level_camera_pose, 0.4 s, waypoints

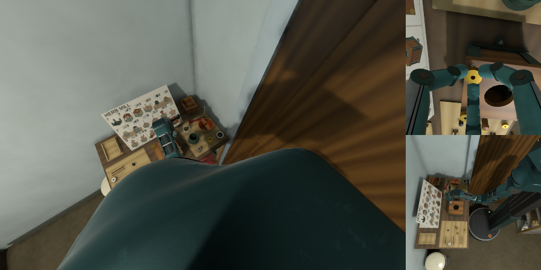R -211 775 391, 0 100 0, 21 0 -98, 18, tips 0 -17 151, 14 8 151, -15 9 151. Base. Camera 1702, 0 89 45, 100 0 0
R447694348500600500521500402018t500500500i500500500m500500500 B500500500

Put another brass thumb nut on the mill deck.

R448696348498600505520505402003t500520489i474485482m525486483
